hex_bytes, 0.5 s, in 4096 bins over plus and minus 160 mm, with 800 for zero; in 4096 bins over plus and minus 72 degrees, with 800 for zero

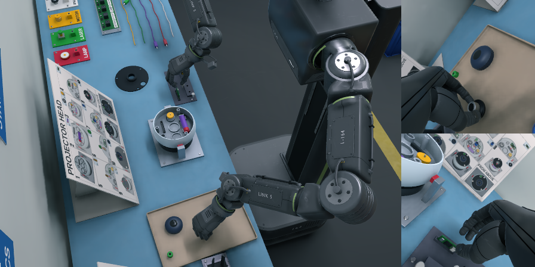R -79 1138 958, -7 100 -2, -96 -7 -29, 12, tips 13 27 104, 20 51 105, 6 52 105, -9 34 55, -18 33 50. L 11 1175 443, 6 99 -16, 93 0 37, 5, tips 13 -27 104, 13 -52 105, 6 -37 59, -8 -34 53, -18 -33 48. Base. Camera 1202, 0 83 55, 100 0 0

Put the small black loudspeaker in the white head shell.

800800800800800800D9E800800800800800800800800800800800800800800800C608674897FD8037DEFFF8008008008008008008017FE7C98028017D77F77F67D7800800800
